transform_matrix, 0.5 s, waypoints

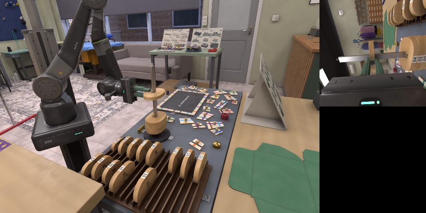R 346 360 195, 82 57 0, 0 0 -100, 13. Base. Camera 998 94 464, -81 40 -43, 46 89 -5
matrix: 0.572 0.001 0.820 0.346 -0.820 -0.002 0.572 0.360 0.002 -1.000 -0.001 0.195; gripper: 0.013
base: 0.000 0.000 0.000

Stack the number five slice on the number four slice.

matrix: 0.571 0.001 0.821 0.347 -0.821 -0.002 0.571 0.360 0.003 -1.000 0.000 0.122; gripper: 0.000
